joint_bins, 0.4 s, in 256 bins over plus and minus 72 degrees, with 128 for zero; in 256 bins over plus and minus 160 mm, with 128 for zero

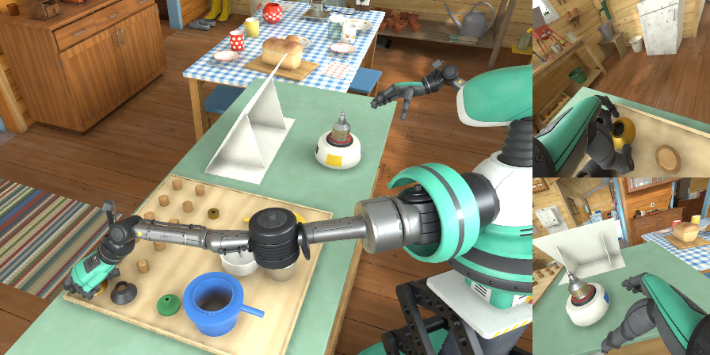R joints 72 34 -39 70 -82 68 -170, 650 -106 140, -28 71 -65, 92 39 4, 96, tips 15 -12 123, 21 106 124, 4 106 125, -13 107 122, -28 104 102. L joints 74 81 -73 31 72 -49 64, 356 891 10, 20 4 -98, 17 -99 0, 35, tips 16 -12 110, 15 -81 112, 6 -43 74, -10 -40 66, -21 -39 60. Torso joints 166. Base. Camera -385 715 858, 73 -27 -63, -35 -94 0

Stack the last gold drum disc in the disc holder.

128 128 128 128 128 128 128 255 128 128 128 128 128 128 128 128 128 128 128 128 128 128 128 127 127 128 126 129 129 127 93 127 128 129 128 128 128 128 128 128 128 128 128 128 128 128 128 128 128 128
